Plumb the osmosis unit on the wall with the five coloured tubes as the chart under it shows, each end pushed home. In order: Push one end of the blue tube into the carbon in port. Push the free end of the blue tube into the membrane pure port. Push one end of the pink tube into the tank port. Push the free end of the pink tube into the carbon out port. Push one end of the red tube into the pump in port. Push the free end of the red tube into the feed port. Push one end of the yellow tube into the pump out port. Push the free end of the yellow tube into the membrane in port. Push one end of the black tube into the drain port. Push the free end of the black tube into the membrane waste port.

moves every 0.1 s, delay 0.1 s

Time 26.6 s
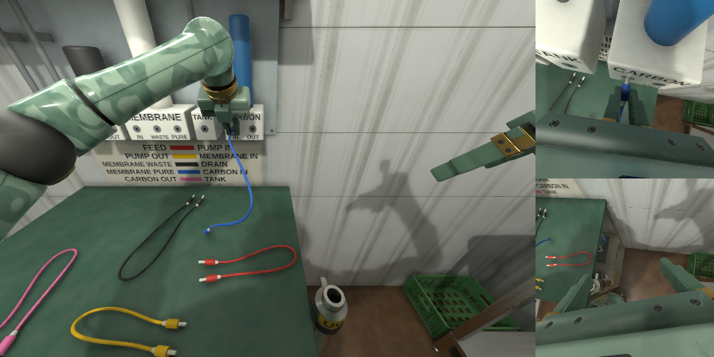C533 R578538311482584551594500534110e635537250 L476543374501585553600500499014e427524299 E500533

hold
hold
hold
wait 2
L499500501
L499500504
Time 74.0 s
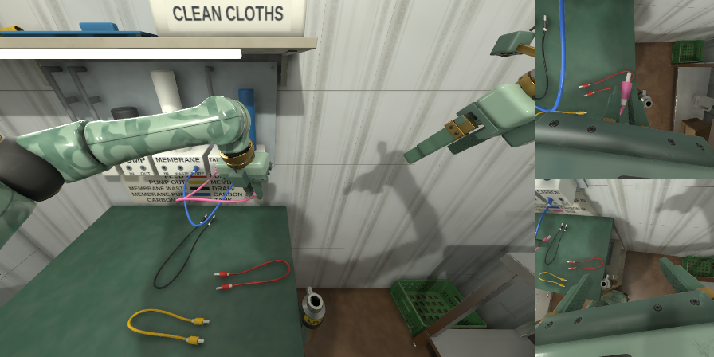C533 R578539326482584551594500534110e632535259 L493575346523594526596484476013e416533302 E500533

L498499555512482487500
L498506551510485489500
L499516543508489493500
L500523535505494496500
L500523525503497498500
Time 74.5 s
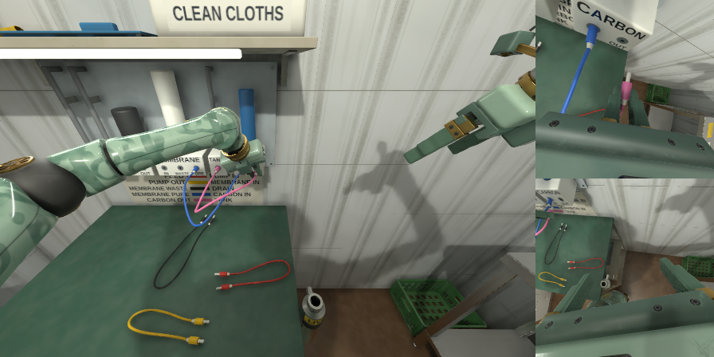C533 R578539326482584551594500534110e632535259 L492578373530582548594467499013e418541303 E500533

L500520516
L500512507
hold
hold
hold
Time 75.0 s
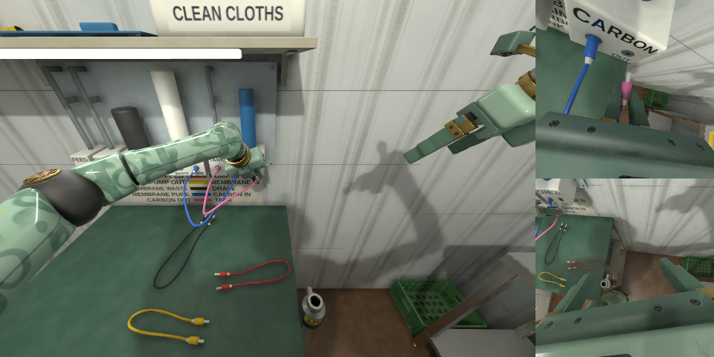C533 R578539326482584551594500534110e632535259 L492584380530581550594466500013e421547304 E500533

L500500500
L499500502
L498499503
L497498504501500500500
L497499505502499500500
L497499505
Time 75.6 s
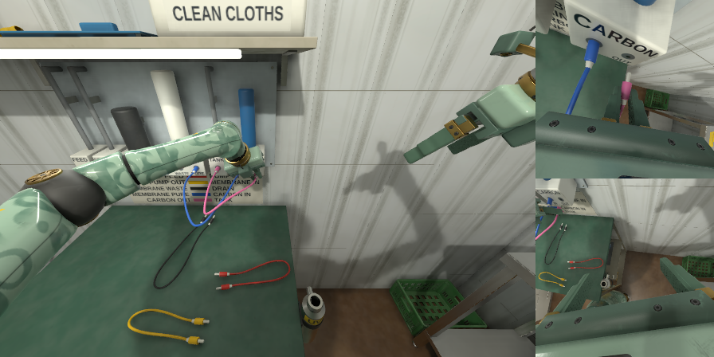C533 R578539326482584551594500534110e632535259 L491584381530581551594466499013e422547304 E500533

L497499505501500500500
L498499504
L499501504
L500502505
L501502505
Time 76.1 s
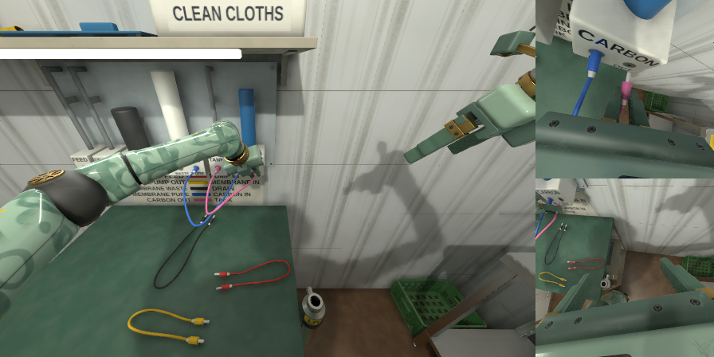C533 R578539326482584551594500534110e632535259 L490584384530580552594466499013e423548305 E500533

L501501504
L500501504
L500501505
L500501505
L500501505
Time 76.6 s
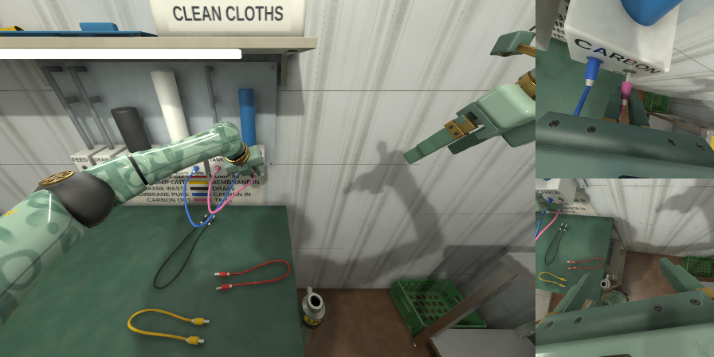C533 R578539326482584551594500534110e632535259 L490586387530580552594466499013e425548305 E500533

L500500499
hold
hold
hold
hold
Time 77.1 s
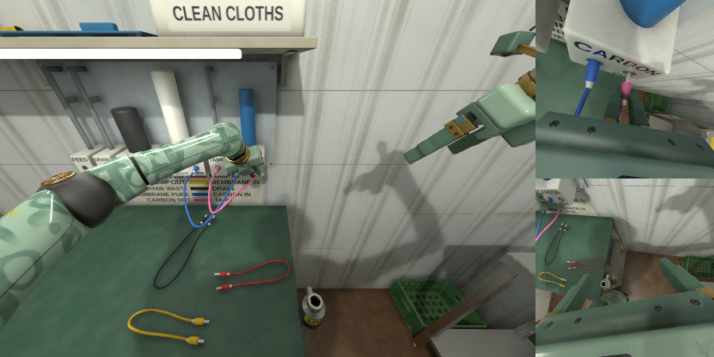C533 R578539326482584551594500534110e632535259 L490586387530580552594466499013e425549305 E500533

hold
L500499500
L500499502
L500499504
L500500506
L500501506501499500500
L500501508
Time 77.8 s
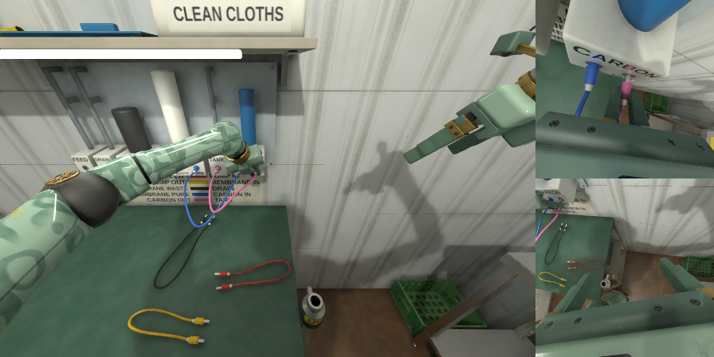C533 R578539326482584551594500534110e632535259 L490586389530580552594466499013e427549306 E500533

L500501510
L500501510501500500500
L500502510502500500500
L501502512
L501502515502499499500
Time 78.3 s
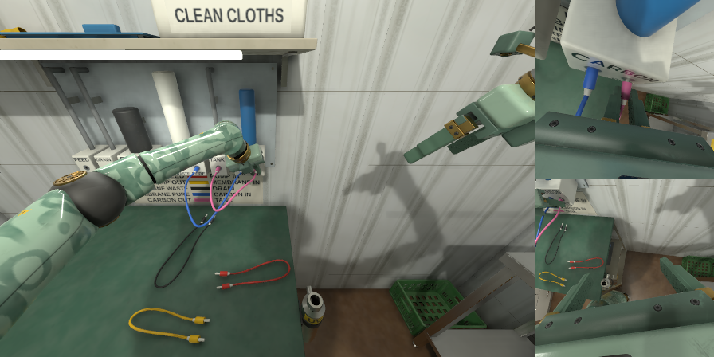C533 R578538326482584551594500534110e633535260 L490586391529580553594466499013e429549307 E500533

L501502516
L501502517
L501502517
L501502519503499500500
L501503505499500500500
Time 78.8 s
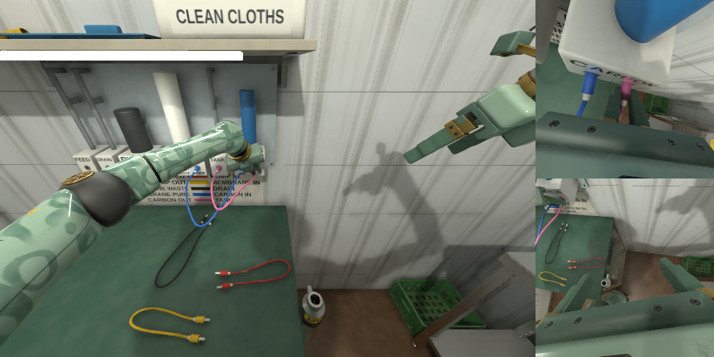C533 R578538326482584551594500534110e633535261 L491586394529580552594466500014e433549308 E500533

hold
hold
hold
hold
hold
